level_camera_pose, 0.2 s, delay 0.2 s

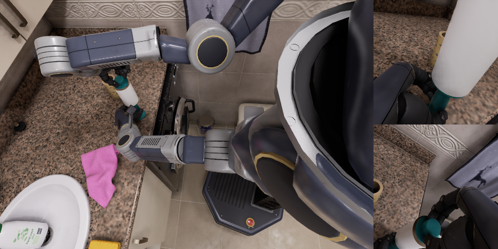R -256 483 411, 0 100 1, 33 -1 94, 22, tips 15 29 124, 24 66 125, 6 66 125, -10 42 56, -22 42 51. L -258 669 412, 28 61 74, 93 0 -36, 19, tips 15 -29 124, 24 -62 125, 7 -64 125, -10 -43 56, -22 -42 51. Base. Camera 1595, -8 89 45, 100 9 0
R436621353500600501533499594022t500500500i500500500m500500500r500500500l500500500 L436667353528561574593500464019t500500500i500500500m500500500r500500500l500500500 B500500500

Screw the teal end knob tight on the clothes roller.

R436621353500600501533499594030t500495500i500505500m500505500 L436668353529562573593500464004t501473490i498515494m499512496
